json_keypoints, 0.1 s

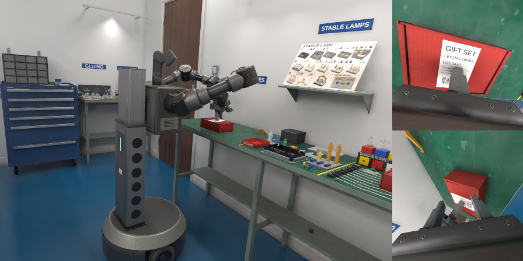R 515 -121 142, 60 43 -68, -74 -3 -67, 60. L 572 11 79, 0 -14 -99, 4 -99 14, 0. Base. Camera -676 -1403 418, 58 78 -23, 81 -58 7
{"right": {"points": [443.3, -172.0, 223.6, 544.7, -119.8, 169.0, 485.7, -121.9, 115.5]}, "left": {"points": [571.5, 27.6, 197.6, 572.3, 0.8, 80.2, 571.5, 20.6, 77.4]}, "base": [0.0, 0.0, 0.000]}

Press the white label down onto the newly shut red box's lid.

{"right": {"points": [457.0, -227.8, 243.5, 555.2, -175.4, 183.6, 493.4, -177.4, 133.5]}, "left": {"points": [565.3, 28.3, 203.1, 566.0, 1.5, 85.7, 565.2, 21.3, 82.9]}}
